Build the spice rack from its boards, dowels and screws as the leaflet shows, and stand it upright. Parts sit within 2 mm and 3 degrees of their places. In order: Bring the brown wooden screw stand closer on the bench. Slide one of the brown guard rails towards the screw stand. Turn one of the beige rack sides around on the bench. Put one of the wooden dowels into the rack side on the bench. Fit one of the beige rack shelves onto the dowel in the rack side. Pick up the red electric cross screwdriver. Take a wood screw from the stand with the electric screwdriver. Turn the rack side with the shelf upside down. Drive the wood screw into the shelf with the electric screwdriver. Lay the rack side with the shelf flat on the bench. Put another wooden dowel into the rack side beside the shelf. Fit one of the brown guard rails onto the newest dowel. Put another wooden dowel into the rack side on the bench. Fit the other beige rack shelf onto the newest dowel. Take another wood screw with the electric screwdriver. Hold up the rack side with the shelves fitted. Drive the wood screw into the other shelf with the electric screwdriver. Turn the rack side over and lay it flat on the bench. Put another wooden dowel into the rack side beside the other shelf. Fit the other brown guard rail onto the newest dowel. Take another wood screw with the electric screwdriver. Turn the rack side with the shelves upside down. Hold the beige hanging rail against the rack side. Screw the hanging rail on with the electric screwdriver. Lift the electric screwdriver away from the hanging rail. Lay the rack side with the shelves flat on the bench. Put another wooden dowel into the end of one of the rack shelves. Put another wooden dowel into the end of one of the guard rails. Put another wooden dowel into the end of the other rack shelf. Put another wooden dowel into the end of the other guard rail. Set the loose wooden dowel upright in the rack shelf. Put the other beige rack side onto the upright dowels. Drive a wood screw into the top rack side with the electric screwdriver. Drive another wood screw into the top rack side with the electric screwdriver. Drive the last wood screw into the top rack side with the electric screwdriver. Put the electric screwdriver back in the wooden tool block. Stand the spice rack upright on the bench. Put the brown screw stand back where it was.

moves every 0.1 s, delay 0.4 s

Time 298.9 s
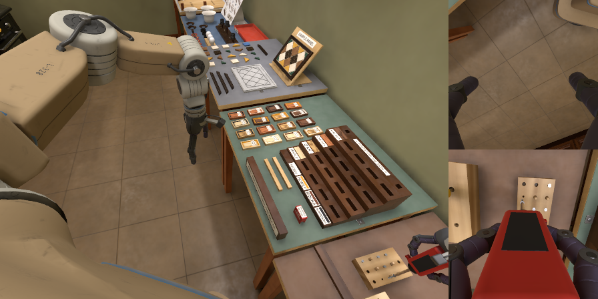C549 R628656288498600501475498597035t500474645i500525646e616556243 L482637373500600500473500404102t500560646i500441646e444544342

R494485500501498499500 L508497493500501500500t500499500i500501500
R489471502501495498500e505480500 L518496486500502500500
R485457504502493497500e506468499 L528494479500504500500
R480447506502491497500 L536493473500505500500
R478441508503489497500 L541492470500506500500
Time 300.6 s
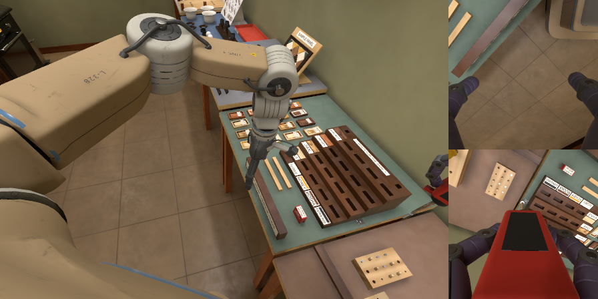C549 R601581302509598516431495573035t500474645i500525646e605503238 L526630343499600500453500412100t500559646i500442646e477542333

R489470503501495498500e479489501
R495484501501497499500e489496503
Re495500503
hold
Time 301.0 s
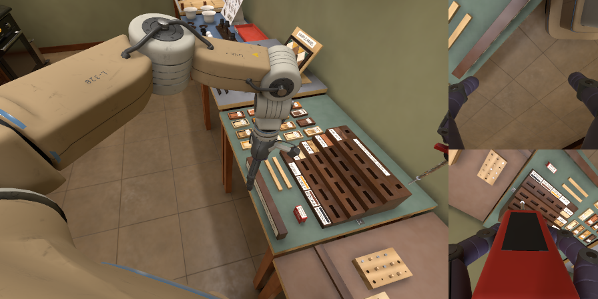C549 R593559306511597520422496562035t500474645i500525646e592490236 L527630343500600500453500412100t500559646i500442646e478542333

hold
hold
hold
L498499499
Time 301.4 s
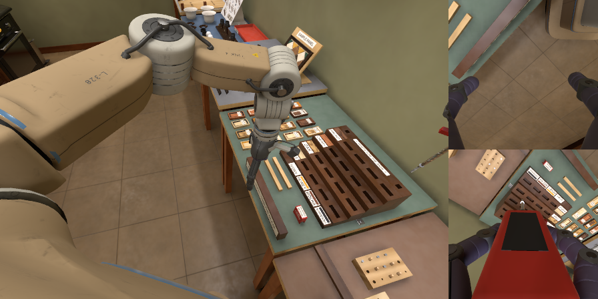C549 R591556307511597521420496560035t500474645i500525646e589489236 L526631344500600500453500412100t500559646i500442646e477542333

R499499499 L497499500
hold
hold
hold
hold
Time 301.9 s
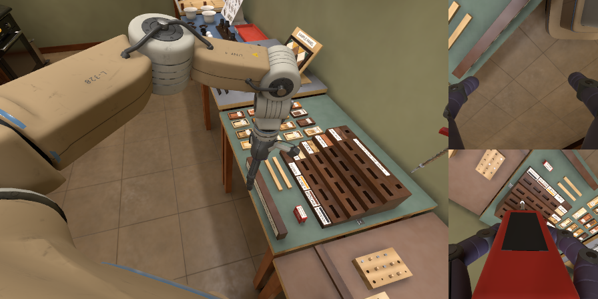C549 R591556307511597522420496560035t500474645i500525646e589489236 L526631344500600500453500412100t500559646i500442646e477542333

B498497496
B494491489
B489484480
L501497495501500500500 B485478471
B480471462
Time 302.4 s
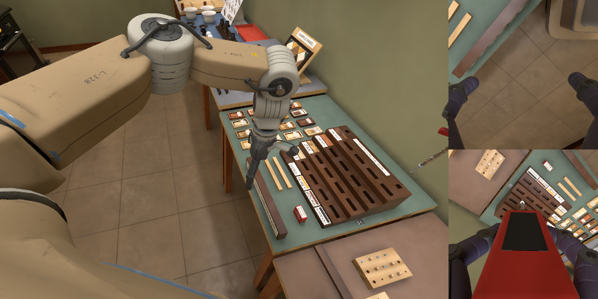C549 R591556307511597521420496560035t500474645i500525646e590489235 L526631344500600500453500412100t500559646i500442646e478542332

R501499495 L500498496 B476466455
B472461449
B470458444
R498498499 B467454439
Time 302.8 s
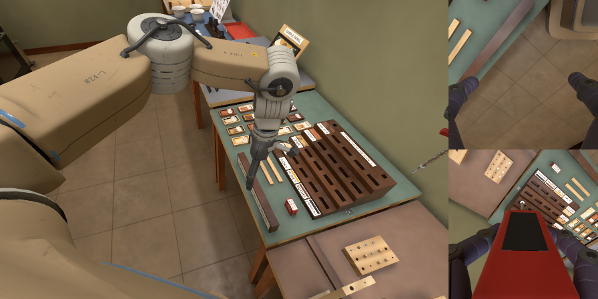C549 R592556306512597521420496560035t500474645i500525646e592488230 L527630343500600500453500412100t500559646i500442646e480542330

B466454438
B465452436
B465452436
B466453437
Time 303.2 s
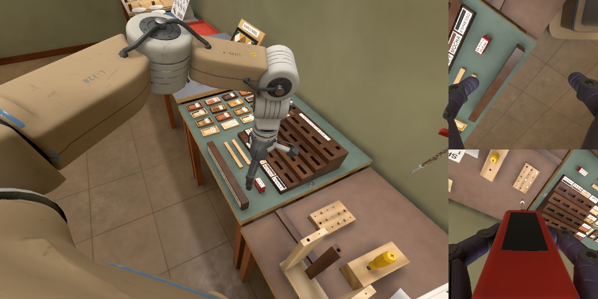C549 R591556306511597521420496560035t500474645i500525646e591489230 L526630343500600500453500412100t500559646i500442646e480542330

B468456441
B470459446
B473463452
B477467457
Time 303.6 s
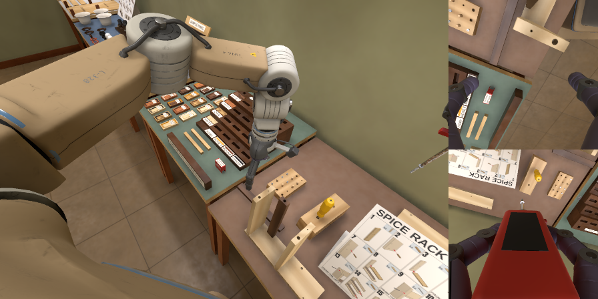C549 R591556307511597522420496560035t500474645i500525646e590489230 L526630344500600500453500412100t500559646i500442646e480542331

B481473464
B485478472
B491486482
B495492490
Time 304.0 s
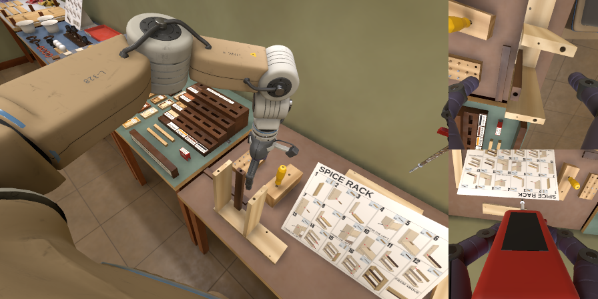C549 R591556307511597522420496560035t500474645i500525646e589489234 L525630344500600501453500412100t500559646i500442646e478542333

hold
hold
hold
hold
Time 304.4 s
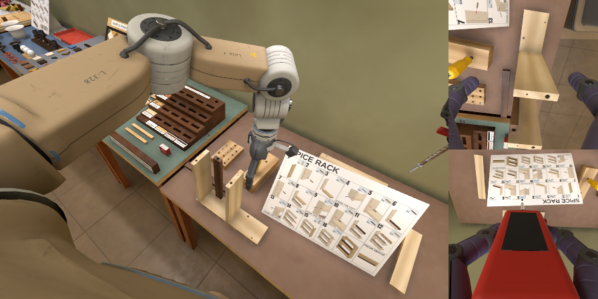C549 R591556308511597522420496560035t500474645i500525646e588489237 L526630345500600501453500412100t500559646i500442646e476542334

hold
hold
hold
hold
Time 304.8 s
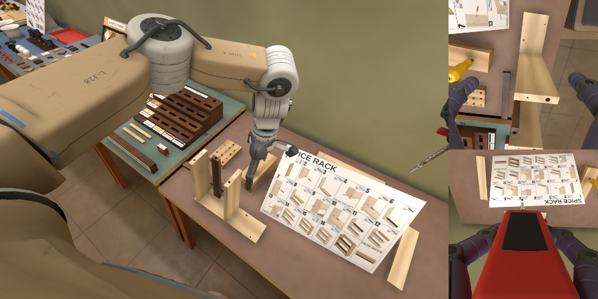C549 R592556307511597521420496560035t500474645i500525646e590489235 L526631344500600500453500412100t500559646i500442646e477542333

L498501498
L498511495501501501500
L497523492502503502500
L496537488502505504500
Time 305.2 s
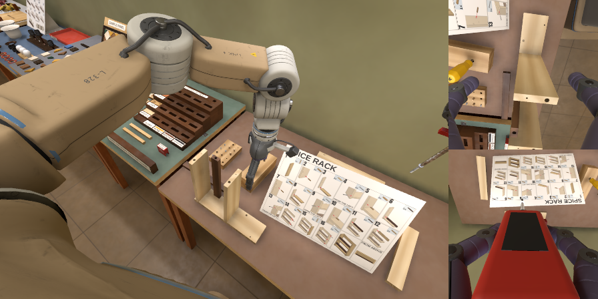C549 R591556307511597522420496560035t500474645i500525646e589489236 L526630344500600500453500412100t500559646i500442646e477542333

L496549485503506505500
L496552484504506505500
L495552485504506505500
L496540488503505503500
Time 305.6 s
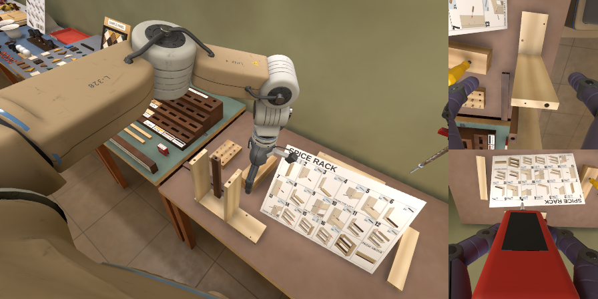C549 R591556307511597521420496560035t500474645i500525646e589489236 L525638342498600502450500413100t500559646i500442646e480549331

L497526491502504502500
L497513495
hold
hold
